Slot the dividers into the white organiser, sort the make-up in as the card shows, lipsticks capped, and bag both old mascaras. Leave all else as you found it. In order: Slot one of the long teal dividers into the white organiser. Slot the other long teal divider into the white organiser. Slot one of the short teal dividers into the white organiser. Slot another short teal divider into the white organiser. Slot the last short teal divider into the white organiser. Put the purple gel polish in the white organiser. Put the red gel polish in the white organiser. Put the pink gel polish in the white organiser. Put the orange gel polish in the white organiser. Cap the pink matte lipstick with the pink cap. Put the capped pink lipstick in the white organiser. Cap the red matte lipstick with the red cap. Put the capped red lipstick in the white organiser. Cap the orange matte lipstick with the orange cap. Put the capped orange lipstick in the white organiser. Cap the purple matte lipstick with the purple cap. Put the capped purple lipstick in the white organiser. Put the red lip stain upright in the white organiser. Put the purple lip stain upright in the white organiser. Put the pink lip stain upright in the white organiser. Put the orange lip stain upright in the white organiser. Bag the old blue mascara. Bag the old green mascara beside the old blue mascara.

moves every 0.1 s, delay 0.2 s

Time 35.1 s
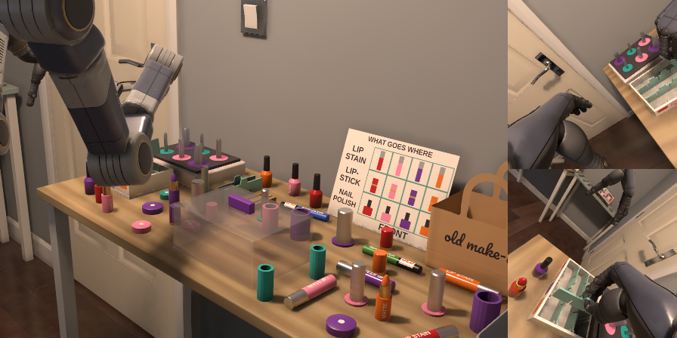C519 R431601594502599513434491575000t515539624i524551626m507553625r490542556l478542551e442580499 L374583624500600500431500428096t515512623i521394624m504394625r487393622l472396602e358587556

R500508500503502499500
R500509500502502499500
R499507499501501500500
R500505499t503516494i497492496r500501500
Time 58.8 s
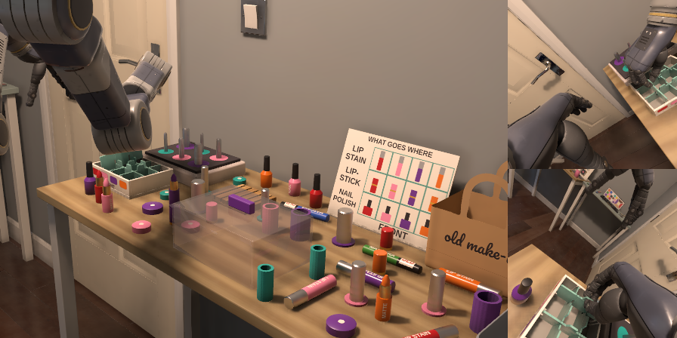C519 R417609610496600506428493569000t516540623i523554625m507552624r490543556l478542551e440570515 L374583624500600500431500428096t515512623i521394624m504394625r487393622l472396602e358587556

R503518499t498512495i499494498m499491495
R502519498
R501516498t498509497i500495499m499493497
R501513497t500504499i500499500m499498500
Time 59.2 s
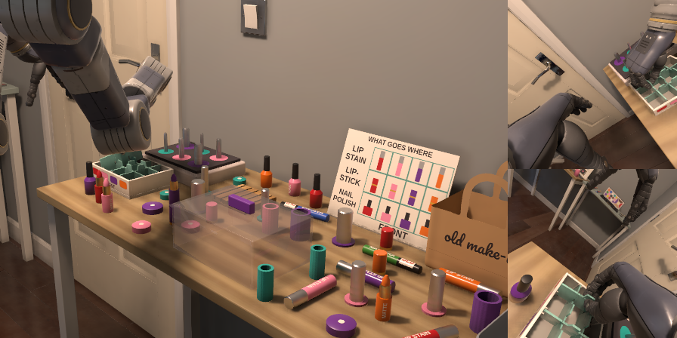C519 R418612610496600507428492569000t515540623i523554625m507553624r490543556l478542551e440570515 L374583624500600500431500428096t515512623i521394624m504394625r487393622l472396602e358587556

R501510497t501500500i500501500m500501501
Rt502499500i500503500m500502500
Rt501497500i500504500m500503500
Rt501497500m500503500
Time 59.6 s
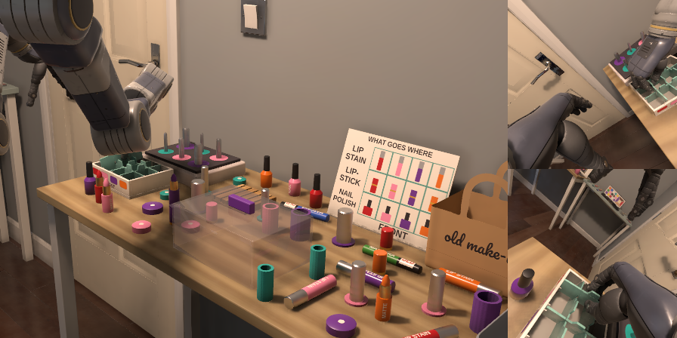C519 R418616610496600506428493569001t515539624i524555626m507554625r490543556l478542551e440571515 L374583624500600500430500428096t515512623i521394624m504394625r487393622l472396602e358587556

Ri499503500m500503500
Rt500498500m500504500r500499502l500499501
Ri500502500r500498506l500500503
R499495498502500498500t499498501r500498504l500499504
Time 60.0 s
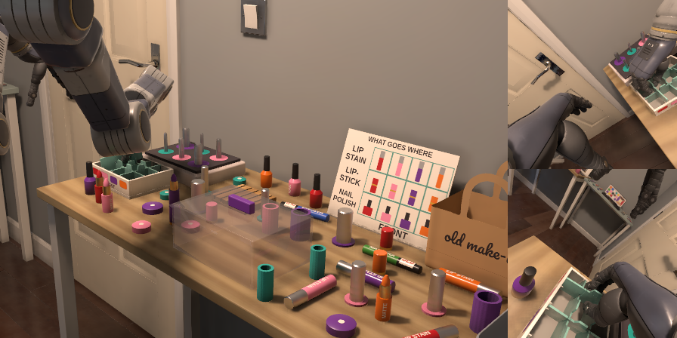C519 R418616610496600506428493569007t516536624i523559626m507557625r490543556l478542551e440571515 L374583624500600500431500428096t515512623i521394624m504394625r487393622l472396602e358587556

R498490498504500496500r500497504l501497504
R498488497504500495500r500498504l501498505
R498488497504500496500
R498488497504500496500
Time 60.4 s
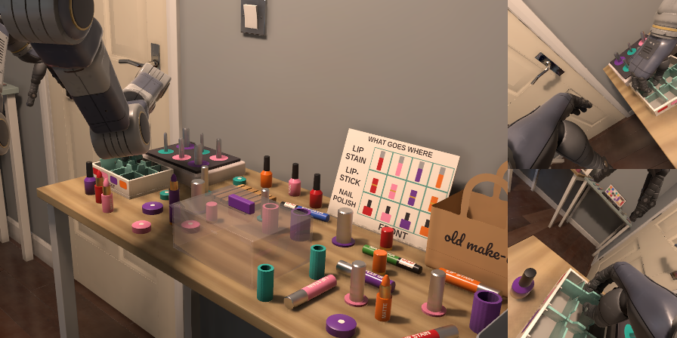C519 R418613610500600509427493569011t515534624i523560626m507560625r490540561l478539556e440573513 L374583624500600500431500428096t515512623i521394624m504394625r487393622l472396602e358587556

R499489497504500496500r500500502l500500502
R499493498
Rr500501501
Rr500501501
